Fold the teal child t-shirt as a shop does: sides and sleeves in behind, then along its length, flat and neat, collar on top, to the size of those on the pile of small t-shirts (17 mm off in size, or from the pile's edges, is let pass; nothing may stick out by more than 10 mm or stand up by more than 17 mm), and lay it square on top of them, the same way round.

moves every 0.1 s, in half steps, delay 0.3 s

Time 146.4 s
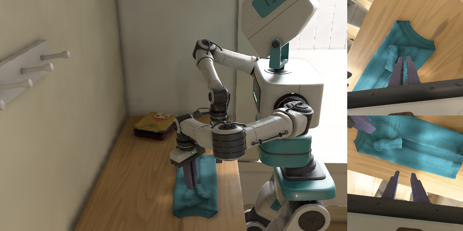C523 R540693577500600496494504600033e532600650 L512703545508600505424509436010e536619475

L508530498502520499500
L506538500
L507542502500502500500
L505536503
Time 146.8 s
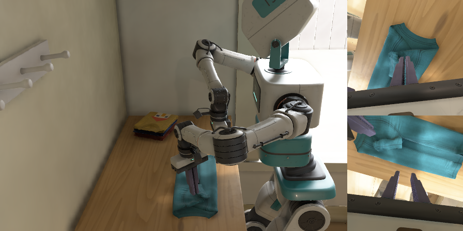C523 R540693577500600496494504600033e532600650 L515709544511599506413512452005e536621473

L502526501500500500500
L502514501500500500497
hold
L500500500
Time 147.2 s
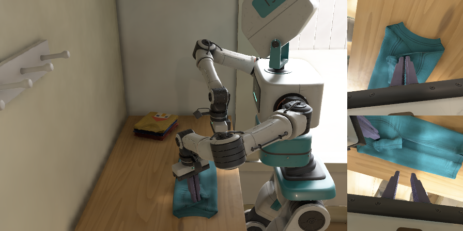C523 R540693577500600496494504600033e532600650 L516717544511599505412512454005e535625474

L500500500500500500509
hold
hold
hold
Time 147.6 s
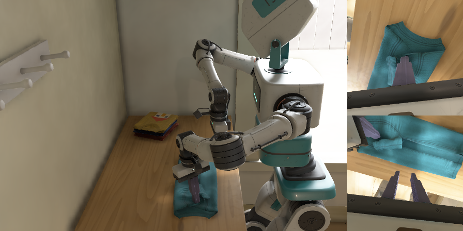C523 R540693577500600496494504600033e532600650 L516718544511599505412512454000e535626475

L500502500
hold
L500504500
L500504500
hold
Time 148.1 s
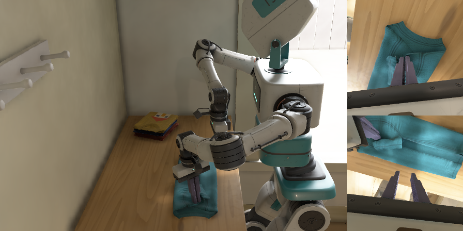C523 R540693577500600496494504600033e532600650 L516718544511599505412512454004e535626475

L500504500
hold
L500504500
hold
hold
L500506500
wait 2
L500504500500500500521
R500500500 L507504502
L515504508499500504500
L514504507
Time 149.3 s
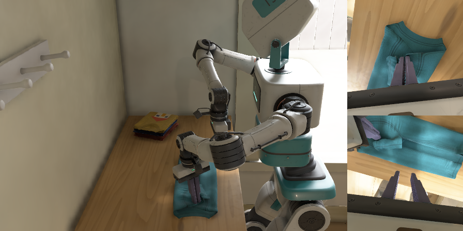C523 R540693577500600496494504600033e532600650 L516718544511599505412512454004e535626475

hold
L504504501499500498500
hold
hold
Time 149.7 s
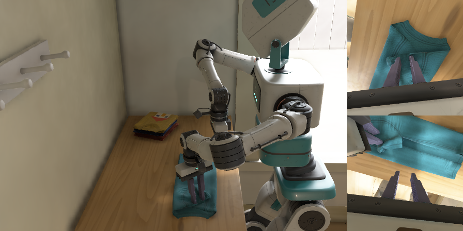C523 R540693577500600496494504600033e532600650 L518718545508600505412509454025e535626475

hold
hold
L509506502500500500522
L517504508499500502500
L519504507499500502500
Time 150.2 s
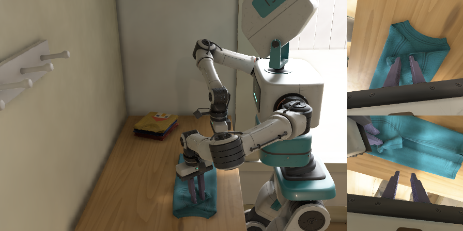C523 R540693577500600496494504600033e532600650 L518718545508600504412509454025e535626475

hold
L506504500
hold
hold
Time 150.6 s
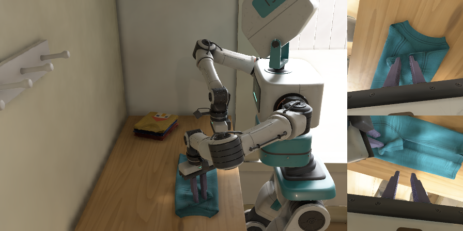C523 R540693577500600496494504600033e532600650 L520718547506600503412507454025e534626476

hold
L504506501498500501520
L514506505497500503500
L514506505
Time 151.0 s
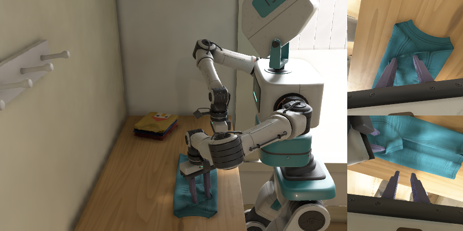C523 R540693577500600496494504600033e532600650 L521718547506600504411507454046e534626476

hold
hold
hold
hold
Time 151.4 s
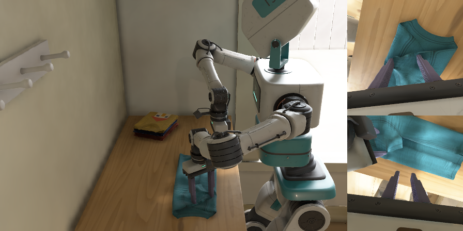C523 R540693577500600496494504600033e532600650 L522718548504600502411504454066e534626477

L504506501
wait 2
L504494501
L504480501501498498500
L500464500500494500500
L498452501500492500500
L493452506500486500500
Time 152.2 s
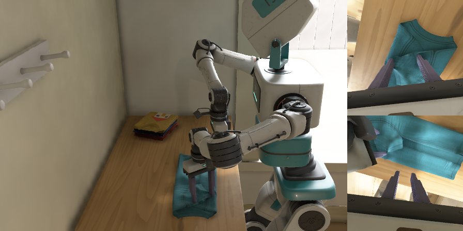C523 R540693577500600496494504600033e532600650 L523717548504600502411505454066e534626477

L489456513499476502500
L483460523499472502500
L481464528498474501500
L480470532498474501500
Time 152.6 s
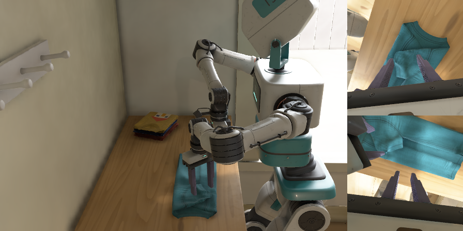C523 R540693577500600496494504600033e532600650 L522707549503600502416504445066e535622476

L480476532499474502500
L483482529499474502500
L485486527498474501500
L484488525498474501500e486484531
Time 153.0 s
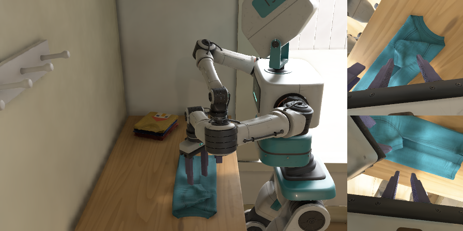C523 R540693577500600496494504600033e532600650 L517699555502600501429502429066e531618481

L485490523499472502500e487486530
L487492522499472502500
L485492521498474501500
L485492521498474501500
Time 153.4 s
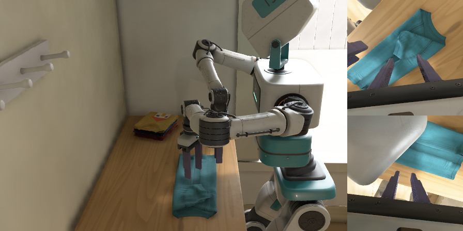C523 R540693577500600496494504600033e532600650 L514696561501600500446500416066e527616488

L487492522498474501500
L489492522498474501500
L489494520498474501500
L486496518499474502500
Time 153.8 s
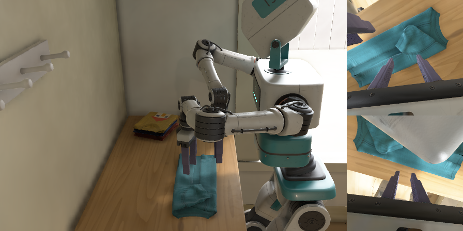C523 R540693577500600496494504600033e532600650 L511695566500600498464499407066e525614493

L488496518499474502500
L490498517498474501500
L490498517500476500500
L493498514500480500500
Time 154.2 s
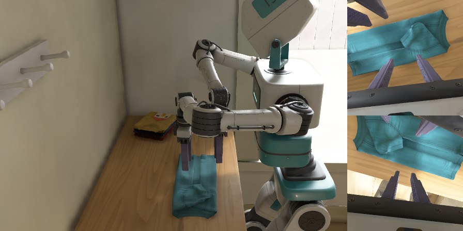C523 R540693577500600496494504600033e532600650 L508693570500600497484497401066e523613499

L494500510498484501500
L496500507498490501500
L497500505500494500500
hold
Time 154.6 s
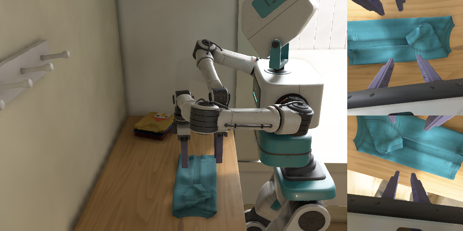C523 R540693577500600496494504600033e532600650 L507693574500600496501496400066e522613503

hold
B499500501
B494500507
B486500519
L501498498 B476499532
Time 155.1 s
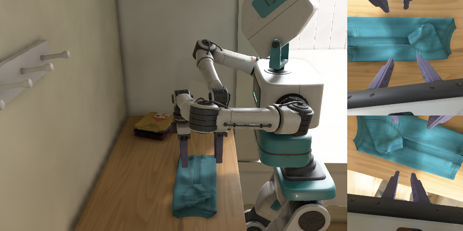C523 R540693577500600496494504600033e532600650 L506693575501600496506496400066e521613505

R503500497500498500500 L501498498501498502500 B466499545
B458498555
B452497563
L502500499 B448497569
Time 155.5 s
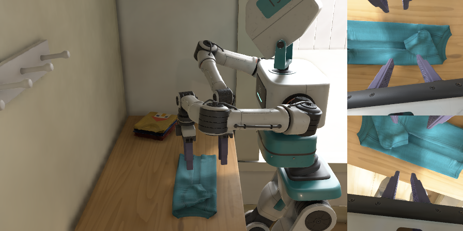C523 R546693573500600495489505599033e534600645 L512693568501600496511496401066e531613500

L502500499 B447497572
B447496573
B448496570
B451497565
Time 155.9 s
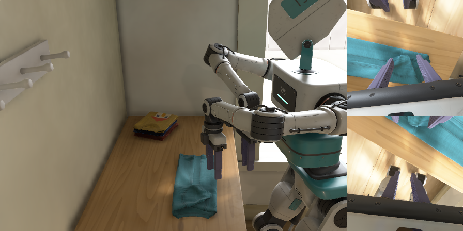C523 R570693560501600496469505595033e544600629 L538693550501600496531496405066e570613486

B457498558
B465498549
B473498537
L496500501 B482499524
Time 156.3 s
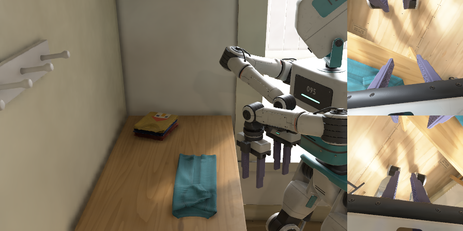C523 R600693552502600496450504586033e559600614 L570693535502600496551496414066e615613479

R498500501 B492500510
L496502501 B499500498
B501500489
L501500502 B501500481
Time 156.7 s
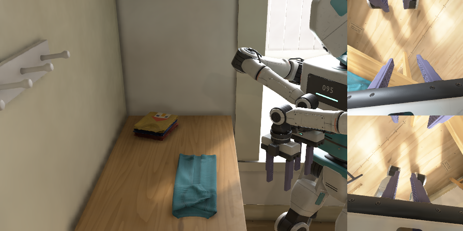C523 R616693551502600496440504580033e568600607 L589693530502600497561496421066e640613480

B500501472
R499500502500502500500 L500500500500502500500 B499501464
L498500501 B499500457
B500499450
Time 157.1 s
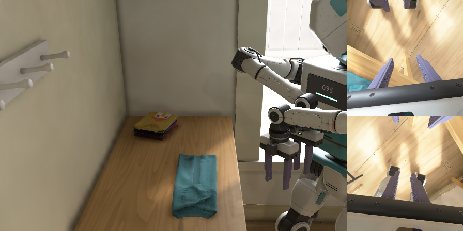C523 R615693553502600496442504581033e569600610 L587693533502600497558496419066e637613482

B500500443
B500500437
L500500500 B500500432
B500500428
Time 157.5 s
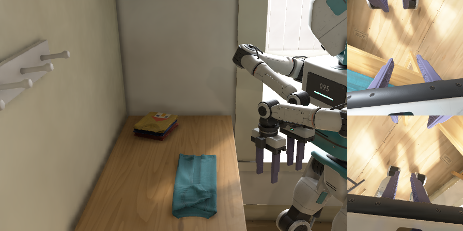C523 R610693561502600496454504589033e572600624 L579693545502600496546496412066e622613488

B500500425
L501500502 B500500423
B500500421
B500500420
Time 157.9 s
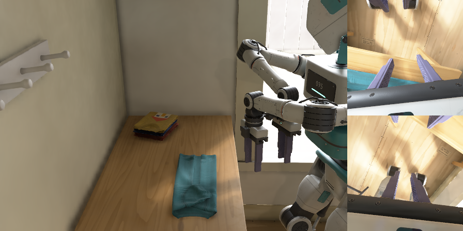C523 R604693575501600496473505596033e580600645 L571693565501600496527496404066e601613501

B500500420
B500500422
B500500424
B500500427
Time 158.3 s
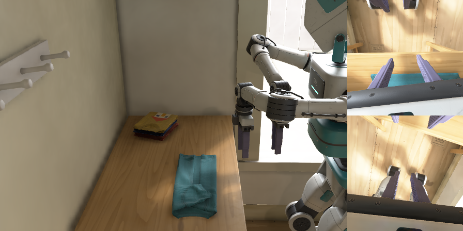C523 R601693593500600495497505600033e594600666 L566693592500600496503496400066e579613522

B500500431
L499500498 B500500436
B500500442
B500500449
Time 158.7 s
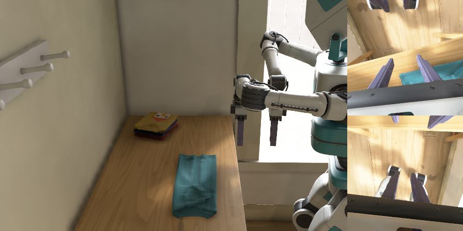C523 R602693610499600496521505598033e613600683 L568693617499600496479496402066e564613546

B500500455
B500500462
B500500470
R499500498 L499500498 B500500479
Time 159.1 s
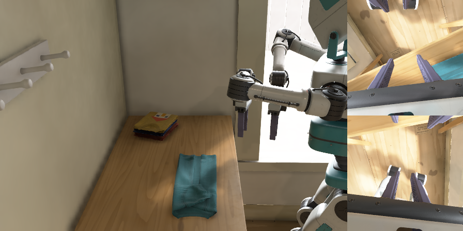C523 R606693623498600496539505592033e630600692 L574693636498600496462496408066e557613566

B500500488
B501500497
B507500506
B519500517
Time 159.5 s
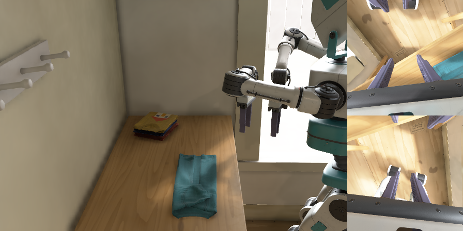C523 R609693629498600496547505588033e640600696 L578693645498600496453496412066e555613578

B532501528
R496502501 L496502499 B543501537
L496502499499498498500 B551502544
R498500499 B557503549
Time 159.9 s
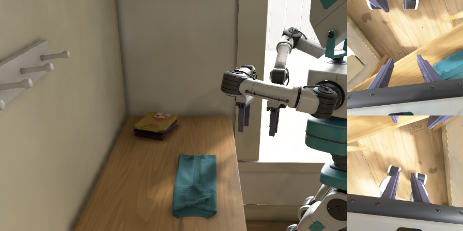C523 R605693630497600496546505589033e635600698 L575692645498600497454496411066e552613578

B561503553
R499500498500498500500 L499500498 B562503554
R500500500 B559503552
B555503548
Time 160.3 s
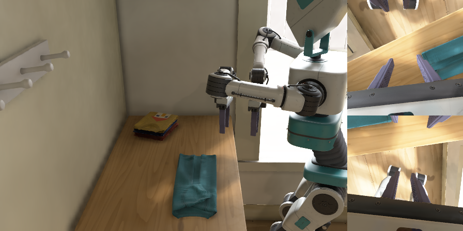C523 R583693632498600496534505594033e603600703 L550693644499600496467496406066e537613573

B548502543
B539501535
B528501525
L502498501 B515501514
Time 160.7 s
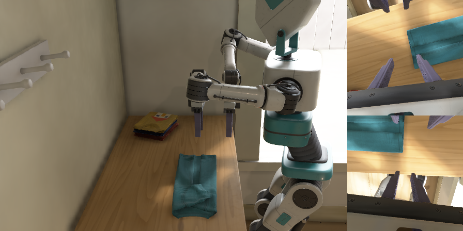C523 R555693631499600496517505598033e564600704 L521693637500600496483496402066e520613565

R502500501
hold
L502500501
hold
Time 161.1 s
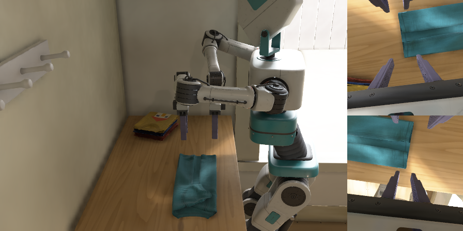C523 R541693629499600496509504599033e545600702 L507693632500600496491496400066e512613560

hold
hold
R499504498 L500504500500500500493
R498510499 L498510499
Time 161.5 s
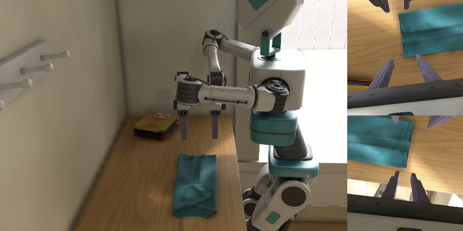C523 R542693629499600496509505599033e545600703 L508693632500600496491496401066e512613561

R495518497 L495518497498500501500
R495522495498500501500 L495522495
R495528495 L493528496498500501500
R492532494498500501500 L493532496498502501493
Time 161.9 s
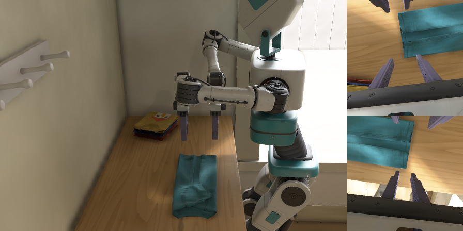C523 R542694629499600496509505599033e545601702 L508694632500600496491496401066e512614561

R492532494496502499500 L493534498498502501500
R495532497 L495534497498500501493
R495532497498500501500 L495534497496500501500
R497534497498500501500 L498532499498500501493
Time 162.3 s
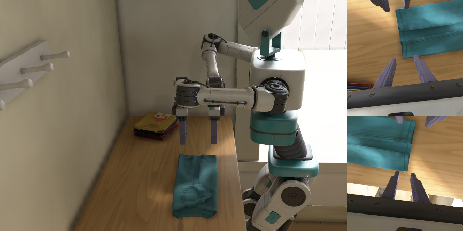C523 R540700628499600494509506599033e543605701 L506700631500600494490494401052e511617562

R498534499 L499534498498500501500
R498532501498500501500 L498534499498500501495
R500532500 L498532501
R500530500 L500530500
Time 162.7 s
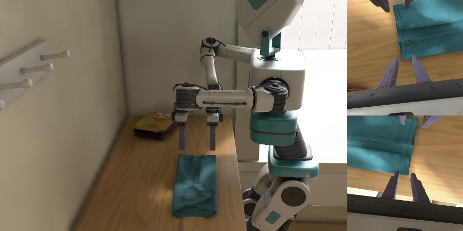C523 R539708627499600492510508599033e542610701 L505707630499600492490492401038e511621563

R502526499 L502524499
R500520500 L500520500
R500514500 L498514501
R500508500 L500508500
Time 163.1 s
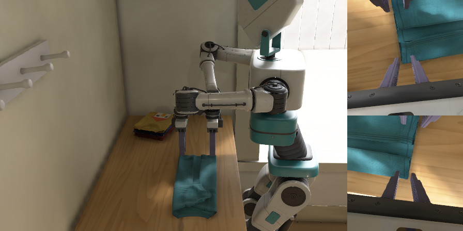C523 R539715627499600491510509599033e541614700 L505715630499600491490491401033e511624565

L500504500
hold
hold
hold
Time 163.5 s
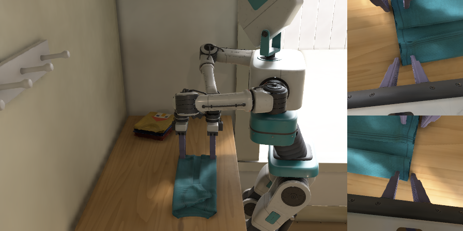C523 R539718627499600491510509599033e540616699 L505718630499600491490491401033e511626565

R500502500
L500502500
R500504500 L500504500
L502504499
hold
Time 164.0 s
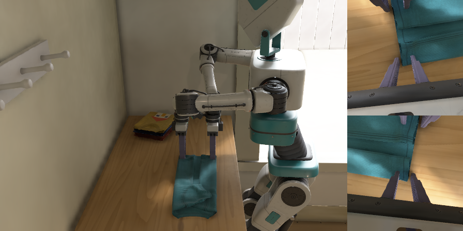C523 R539718627499600491510509599033e540616699 L505718630499600491490491401033e511626565

R499502498 L500502500
R499504498 L500504500
R500504500 L500504500
R500504500
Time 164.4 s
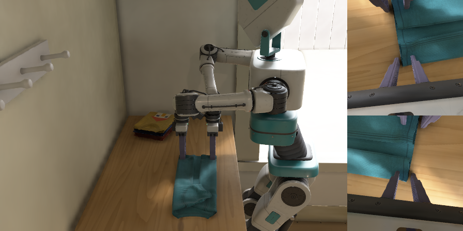C523 R539719627499600491510509599033e540617699 L505719630499600491490491401033e511627565

R500506500 L500504500
R500506500
R500506500
L499504498
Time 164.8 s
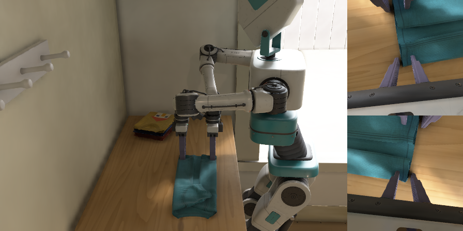C523 R539719627499600491510509599033e540617699 L505719630499600491490491401033e511627565

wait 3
R500506500500500500493 L500504500500500500493
hold
R500504500
L500504500502500499493
R501504502502500499493
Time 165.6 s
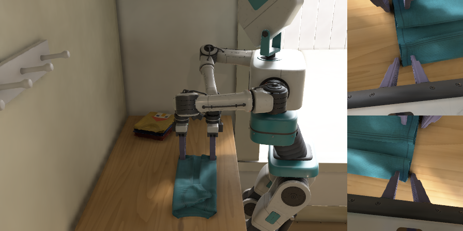C523 R539719627499600491510509599033e540617699 L505719630499600491490491401033e511627566

R501506502 L500504500500502500493
R501506502500500500493
L501504502500500500495
R499508504502500499495
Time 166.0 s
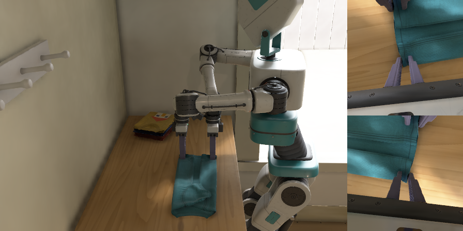C523 R539719626499600491510509599019e540617699 L505719630499600491490491401013e511627565

L500506500502500499497
R501506504502502499497
hold
hold
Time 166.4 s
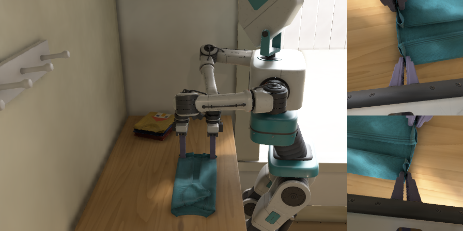C523 R539719626499600491510509599008e540617699 L505719630499600491490491401004e511627566

L500506500500500500497
R501508504502498499497 L500506500500500500504
hold
hold
R501506504501500498504
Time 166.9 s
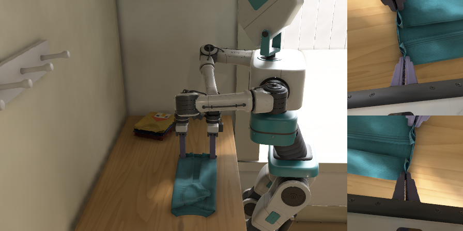C523 R539719626498600491511509599004e540617699 L505719630499600491489491401004e511627565

hold
R501508502
hold
hold
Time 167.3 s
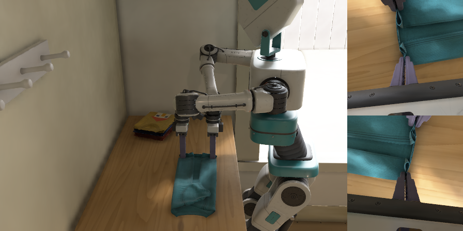C523 R539719626499600491510509599003e540617699 L505719630499600491489491401004e511627565

hold
R501506504
hold
hold
R501506502
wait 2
R502500506 L499500504
R501494510504500499500 L500494506502500499500
R502486514506502498500 L501484512504500499500
R502478516506502500500 L500476516506500498500
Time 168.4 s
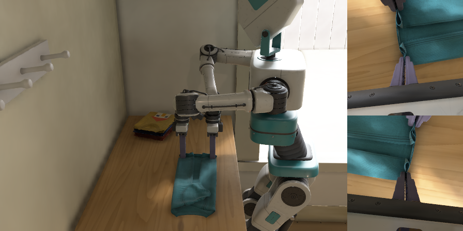C523 R539719626499600491510509599004e540617699 L505719630499600491489491401004e511627565

R501470520506500500500 L501470520508500498500
R502466524508500498500 L500466525508498498500
R501466527508500498500 L501466527508498498500
R501468527508500500500 L503468528508500500500
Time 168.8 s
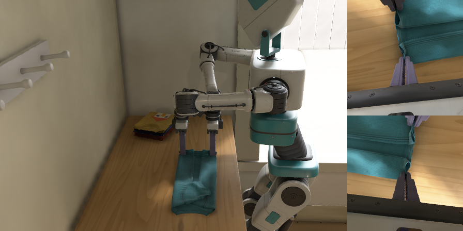C523 R539715630499600495511505599004e541614700 L505715633500600495489495401004e511626565

R503470528508500500500 L502468529508500500500
R504470530508500498500 L502468531508500500500
R502470531508500498500 L502470531508500498500
R502470531508500500500 L503470532508500498500
